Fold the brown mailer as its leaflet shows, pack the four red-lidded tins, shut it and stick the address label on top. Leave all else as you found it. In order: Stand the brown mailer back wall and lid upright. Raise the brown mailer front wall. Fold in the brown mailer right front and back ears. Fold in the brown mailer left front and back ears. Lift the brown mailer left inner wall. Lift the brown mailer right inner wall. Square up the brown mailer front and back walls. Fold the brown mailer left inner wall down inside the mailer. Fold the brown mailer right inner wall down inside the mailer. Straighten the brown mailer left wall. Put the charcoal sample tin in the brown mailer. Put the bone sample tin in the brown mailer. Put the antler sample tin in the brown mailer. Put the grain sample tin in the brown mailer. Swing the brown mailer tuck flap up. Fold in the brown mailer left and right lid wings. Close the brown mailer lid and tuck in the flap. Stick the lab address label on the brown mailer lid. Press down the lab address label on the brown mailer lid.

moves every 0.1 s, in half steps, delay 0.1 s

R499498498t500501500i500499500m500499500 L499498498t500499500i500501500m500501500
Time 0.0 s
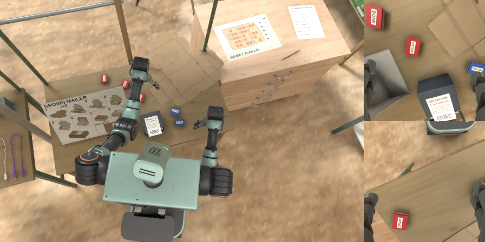C571 R558868365500600500401500510126t500425646i512574647m488574647e550835290 L468851420500600500600500490126t500575645i512426647m488426647e452810343

R510488506505490509500t500509500i500491500m500491500 L501496502504514498500t500491500i500509500m500509500
R526472520510472524500t500512500i500488500m500488500 L507492510512536496500t500488500i500512500m500512500
R536458526515458537500t500511500i500489500m500489500 L512490514518554495500t500489500i500511500m500511500
R520450512517450545500t500508499i500490499m500490499 L516488519520564494500t500492500i500511500m500511500
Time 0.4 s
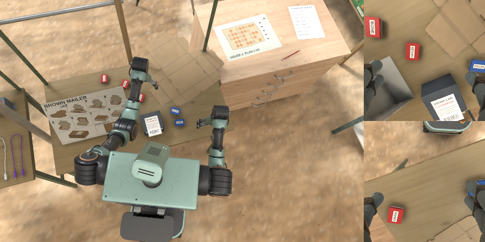C571 R561863369486599504401486493109t500436646i512562647m488562647e566832291 L469850422503600506595499469109t500564646i512438647m488438647e452811342

R495444494519446549500t500506500i500489500m500489500 L516486521521570493500t500493500i500511500m500511500
R462442475520446551500t500506500i500489500m500489500 L511482521524572494500t500494500i500511500m500511500
R437444461519446549500t500506500i500488500m500488500 L507484521527572495500t500494500i500511500m500511500
R415448445519446549500t500507500i500489500m500489500 L507482521529572494500t500494500i500511500m500511500
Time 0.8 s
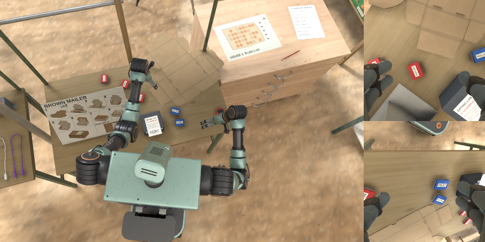C571 R555852366452587505421459455088t500444646i512549647m488549647e585826287 L472847427513597518569505427089t500556646i512450647m488450647e451813341

R403452435517450545500t500508500i500489500m500489500 L508482523530570493500t500493500i500511500m500511500
R397456427515456542500t500508500i500488500m500488500 L510480524531570495500t500492500i500511500m500511500
R396462426512462536500t500509500i500488500m500488500 L509480522532570497500t500491500i500512500m500512500
R393468425509466531500t500509500i500488500m500488500 L509478522534568496500t500491500i500506500m500506500
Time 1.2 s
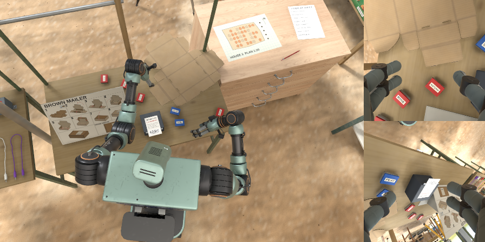C571 R538844354431572496449448431068t500452646i512537647m488537647e584827282 L475844432526593528533519407070t500548646i512462647m488462647e448814340

R401474432508472525500t500509500i500488500m500488500 L508478523535568498500t500491500i500505500m500505500
R437482456506482515500t500511500i500494500m500494500 L508476523537568497500t500491500i500504500m500504500
R477492482t500512500i500494500m500494500 L508476523539568498500t500497500i500501500m500501500
Rt500512500i500497500 L508476525539566498500t500492498i500508498m500508498
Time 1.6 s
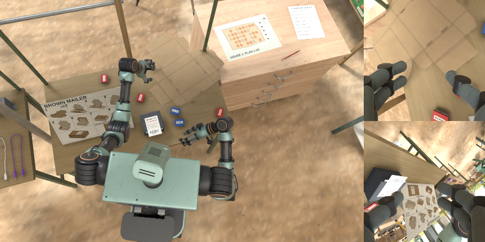C571 R521839342423562487469446422045t500464646i512526647m488526647e570833276 L477839437543584533488541410052t500538646i512468647m488468647e443815342

Rt500503499i500496499m500496499 L511472526540566499500t500495500i500502500m500502500
R502500499t500511497i500490497m500490497 L508472525541562501500t500495500
Rt500503499i500498499m500498499 L506470524545562499500t500492498i500505499m500505499
Rt500510498i500495499m500495499 L503468523546562501500t500499500i500499500m500499500
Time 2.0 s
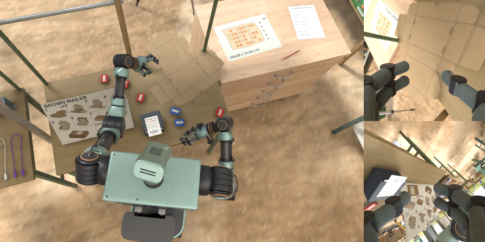C571 R522839343422562487470445422027t500475644i512519645m488519645e570833276 L480834443558574533453564439044t500532646i512471647m488471647e437812346

Rt500500501i500505501m500505501 L502468521543558500500
L502480512527534500500
Ri500505501m500505501 L500492504512514501500
L501498497
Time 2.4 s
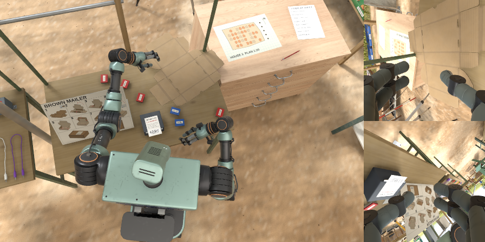C571 R521839343423562487470445422028t500477645i512522646m488521646e570833276 L480829447569567529439575473043t500531645i512471647m488471647e434806351

hold
hold
hold
R498498496 L497498495
hold
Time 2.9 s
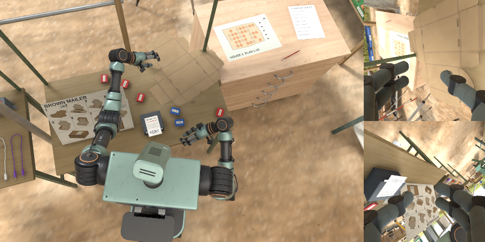C571 R522839343422562487470445422029t500476645i512523646m488523646e570833276 L481829446568567529438574474044t500531646i512471647m488471647e434806351

R498498496
R498498496
hold
hold
R519508519494514510500 L498516496
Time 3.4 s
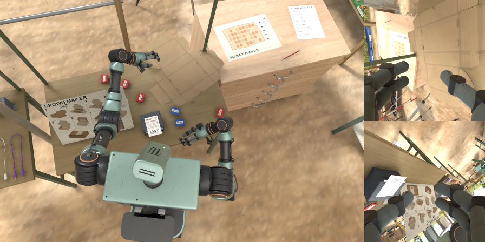C571 R521839342422562487470445422029t500476645i512523646m488523646e569833276 L480829446568567529438574474044t500531646i512471647m488471647e434807351

R550522553482534523500 L498544496
R578532577475550533500 L501548497
R585534586472556537500 L504522498
R586536588472558537500 L501502497500500500500
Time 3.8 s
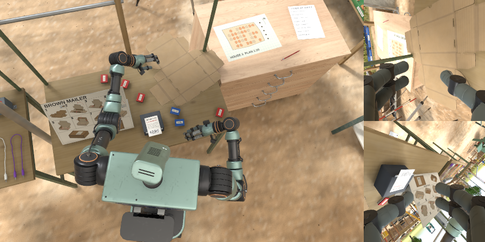C571 R529843352413550497464433435030t500476645i512523646m488523646e583828275 L480836446568567529438574474044t500531646i512470647m488470647e433808350

R582536588472558537500 L498498496
R576534586473556534500
R576534586473558534500
R576534586474558536500
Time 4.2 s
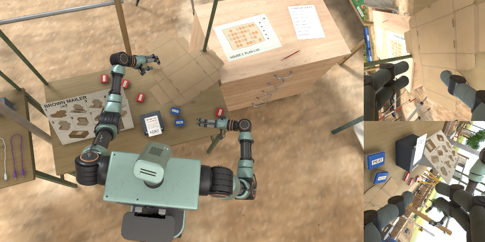C571 R547850370408529525464413465030t500476645i512523646m488523646e590824277 L480837446568567529438574474044t500531646i512470647m488470647e433808350

R576534586472558537500
R576534586472556537500
R574532586472556537500
R554524564478542527500
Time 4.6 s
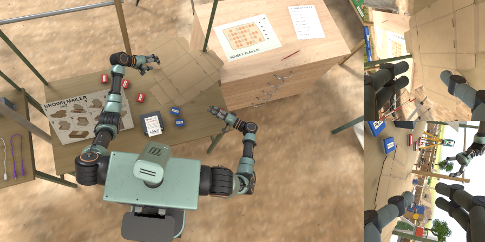C571 R564857389418514556480402495030t500476645i512523646m488523646e588825284 L480837446568567529438574474044t500531646i512470647m488470647e433808350

R522510529489522513500
R501498506
hold
R496496497
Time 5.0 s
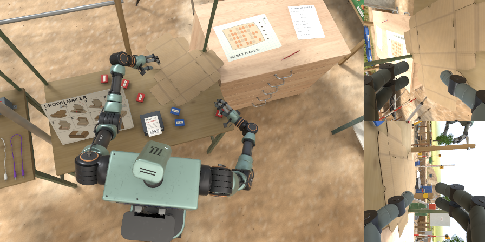C571 R571860398429511570493401508030t500476645i512523646m488523646e587825287 L480837446568567529438574474044t500531646i512470647m488470647e433808350

hold
hold
hold
R497496499 L497496499
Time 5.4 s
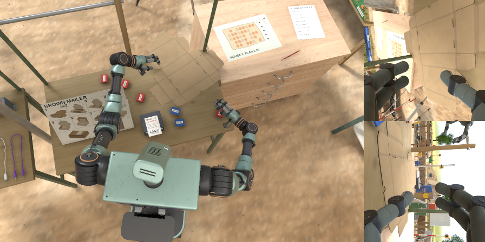C571 R571860398429511570493401508030t500476645i512523646m488523646e587825287 L480837446568567529438574474044t500531646i512470647m488470647e433808350

hold
hold
hold
B500499501
B502494504
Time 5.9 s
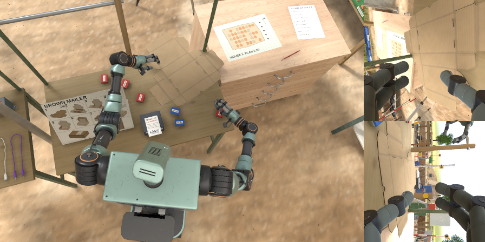C571 R571860398429511570493401508030t500476645i512523646m488523646e586825287 L480837446568567529438574474044t500531646i512470647m488470647e433808350

B506485510
B511474517
B515463524
B518454530
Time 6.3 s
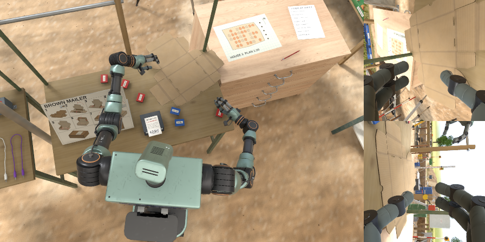C571 R573859403427511567492401507030t500476645i512523646m488523646e595825295 L480836448568567531440575472044t500531646i512470647m488470647e439807351

B521446536
B524441540
B526438542
B528435544
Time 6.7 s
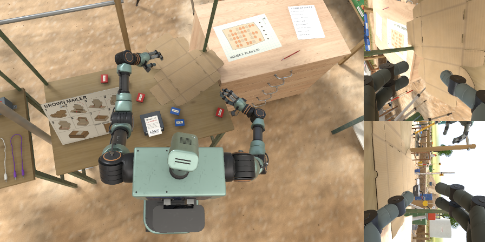C571 R581860416421511561492401507030t500476645i512523646m488523646e610825308 L485836453564567537442574466044t500531646i512470647m488470647e450807352

B528434545
B527435544
B525439541
B524443538
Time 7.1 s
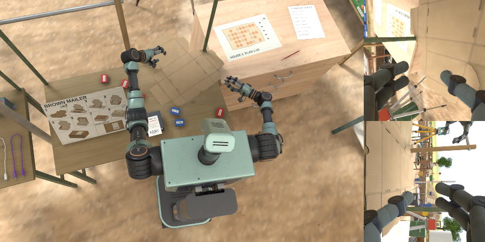C571 R589860436414511550491401506030t500476645i512523646m488523646e631825332 L489837460559567545447574459044t500531646i512470647m488470647e467807356

B521450534
R493496495 B517458529
B513467523
L497498495 B508478515
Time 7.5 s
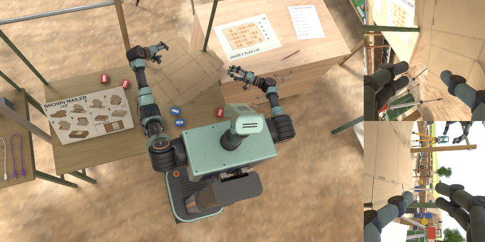C571 R593860452410511541490401505030t500476645i512523646m488523646e646825353 L492837467554567550451574454044t500531646i512470647m488470647e480808360

B504488508
hold
hold
hold
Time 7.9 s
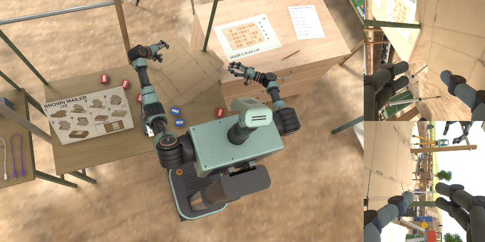C571 R594860457408511539490401505030t500476645i512523646m488523646e649825359 L492837468553567552452574453044t500531646i512470647m488470647e484808361

hold
hold
hold
hold
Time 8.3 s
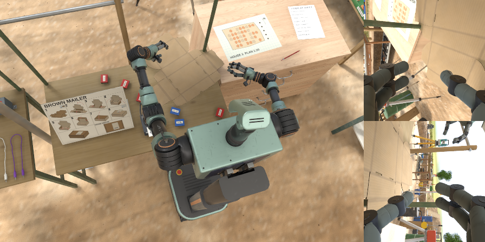C571 R594860457408511539490401505030t500476645i512523646m488523646e649825359 L492837468553567552452574453044t500531646i512470647m488470647e484808361

hold
hold
hold
hold
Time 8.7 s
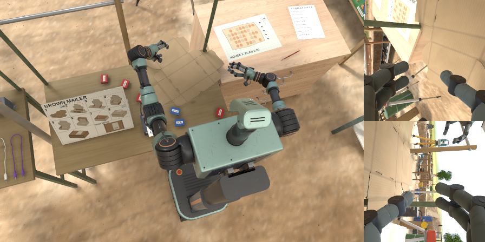C571 R594860457408511539490401505030t500476645i512523646m488523646e649825359 L492837468553567552452574453044t500531646i512470647m488470647e484808361

R499506498e497508504 L499506498e499504503
R499518498e497520504 L501518497e499516503
R499532498e497536504 L500532496e499532503
R499542498e496542505 L499542498e499540503
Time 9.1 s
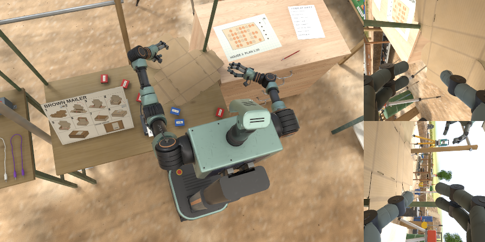C571 R594862457408511539490401505030t500476645i512523646m488523646e649827359 L492839468553567552452574453044t500531646i512470647m488470647e484809361

R499552498e492548506 L499554498e499544503
R499550498e494546505 L499552498e499542503
R501546497e496544505 L500544496e499542503
R500540496e497544504 L500538496e499540503
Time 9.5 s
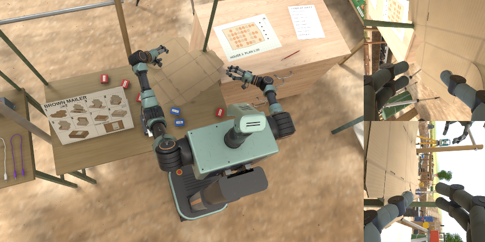C571 R594872457408511539490401505030t500476645i512523646m488523646e648836360 L492849468553567552452574453044t500531646i512470647m488470647e484819361

R500540496e497544504 L500540496e499540503
R499540498e497544504 L500542496e499540503
R499542498e497544504 L499542498e499540503
R499540498e497544504 L499540498e499540503
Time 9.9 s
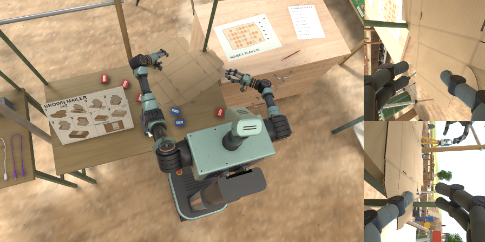C571 R594881457408511539490401505030t500476645i512523646m488523646e648845360 L492858468553567552452574453044t500531646i512470647m488470647e484828361

R499542498e497544504 L499540498e499540503
R499540498e499544503 L500540496e499540503
R498540496e497544504 L500542496e499540503
R498540496e499542503 L499542498e499540503
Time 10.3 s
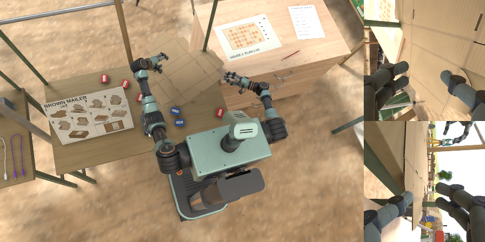C571 R594890457408511539490401505030t500476645i512523646m488523646e648854360 L492867468553567552452574453044t500531646i512470647m488470647e484836361

R499534498e501542502 L499534498e500538504
R499522498e504536500 L499520498e500532504
hold
hold
